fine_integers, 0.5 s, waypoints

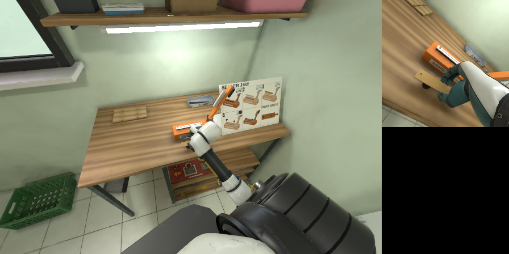R 435 -332 852, 4 -1 -100, 96 -27 4, 24, tips 15 27 124, 23 66 126, 6 66 125, -9 41 57, -21 41 53. Base. Head -34 45. Camera 75 -49 1450, 56 -39 -73, -56 -83 2
43521,-33175,85198,24761,18747,418,2384,1502,2685,12426,2338,6554,12578,633,6583,12525,-947,4088,5747,-2143,4062,5254,0,0,0,-5947,7870

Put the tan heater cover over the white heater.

48818,-34682,91326,24923,18523,457,886,1543,3598,12214,2269,6013,12453,611,6220,12375,-1009,4358,5559,-2143,4162,5054,1,-1,1,-5921,7879
